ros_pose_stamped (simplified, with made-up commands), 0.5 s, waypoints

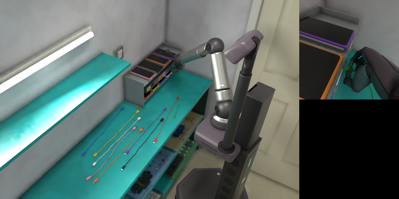R 647 -260 925, 43 8 -90, 18 -98 0, 4, tips 17 33 106, 18 60 108, 6 45 63, -10 43 56, -22 42 51. Base. Camera -466 1211 2165, 52 -57 -64, -73 -68 1
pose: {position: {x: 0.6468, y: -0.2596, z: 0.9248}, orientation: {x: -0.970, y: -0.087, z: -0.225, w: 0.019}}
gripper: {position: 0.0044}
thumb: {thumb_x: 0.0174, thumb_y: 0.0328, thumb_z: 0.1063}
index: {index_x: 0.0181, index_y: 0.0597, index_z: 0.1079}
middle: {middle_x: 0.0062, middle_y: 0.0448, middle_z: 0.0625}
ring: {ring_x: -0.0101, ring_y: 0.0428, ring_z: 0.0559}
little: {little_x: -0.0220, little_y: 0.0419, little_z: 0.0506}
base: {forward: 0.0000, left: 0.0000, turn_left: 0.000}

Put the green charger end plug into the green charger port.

pose: {position: {x: 0.6498, y: -0.2578, z: 0.9251}, orientation: {x: -0.971, y: -0.084, z: -0.225, w: 0.018}}
gripper: {position: 0.0000}
thumb: {thumb_x: 0.0192, thumb_y: 0.0439, thumb_z: 0.1011}
index: {index_x: 0.0205, index_y: 0.0477, index_z: 0.1010}
middle: {middle_x: 0.0062, middle_y: 0.0445, middle_z: 0.0632}
ring: {ring_x: -0.0102, ring_y: 0.0431, ring_z: 0.0558}
little: {little_x: -0.0216, little_y: 0.0419, little_z: 0.0505}
